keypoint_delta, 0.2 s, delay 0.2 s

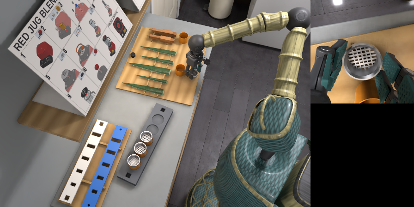R 210 1318 1009, 3 100 0, -70 2 -71, 56. Base. Camera 2223, 0 86 52, 100 0 0

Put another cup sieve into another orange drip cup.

R496471501496500497502499504 B500500500
